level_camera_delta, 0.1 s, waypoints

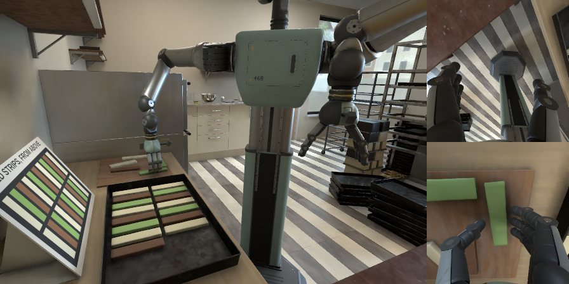R -294 432 1049, 1 100 0, 45 -1 -89, 45, tips 0 -32 145, 23 31 146, 0 30 146, -23 31 146. L 329 196 588, 0 100 0, -96 0 27, 126, tips 0 76 145, 23 -74 147, 0 -74 147, -23 -74 147. Base. Camera 472, 0 27 96, 100 -2 0

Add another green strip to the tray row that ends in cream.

R500512499500498500490t500506500i500493500m500495500r500495500 L499500500 B500500500
